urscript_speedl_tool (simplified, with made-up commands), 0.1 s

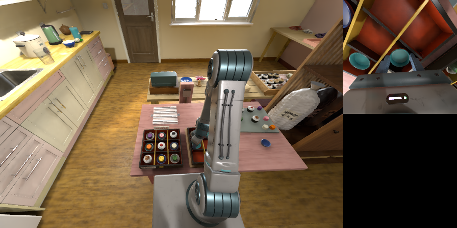R 170 736 384, 0 100 0, -68 0 -73, 56. Base. Camera 1570, 0 75 66, 100 0 0

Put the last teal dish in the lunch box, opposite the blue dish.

speedl(in_tool([0.000, 0.000, 0.000, 0.00, 0.00, 0.00]), a=5)
rq_move(107)
set_base([0.000, 0.000, 0.00])
